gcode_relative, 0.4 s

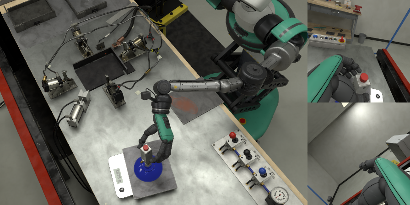R 504 -107 439, 55 83 -12, 83 -52 20, 96, tips 15 -12 123, 21 106 124, 4 106 125, -13 107 122, -28 104 102. L 820 326 168, 76 13 -64, 18 -98 2, 51, tips 15 -14 125, 21 -79 126, 4 -80 125, -13 -80 121, -28 -83 109. Camera 1019 755 1200, -26 -48 -84, -86 52 -3

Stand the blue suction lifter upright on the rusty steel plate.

T1 G91 G1 X0.0 Y0.1 Z0.0
T2 G91 G1 X2.1 Y0.7 Z-1.3 A0.0 B0.0 C0.0 S48.2
T2 M100 (thumb) -0.2 -2.1 0.0
T2 M100 (index) 0.0 2.9 0.0
T2 M100 (middle) 0.0 2.1 0.0
T2 M100 (ring) 0.0 2.0 0.0
T2 M100 (little) -0.5 3.1 0.3
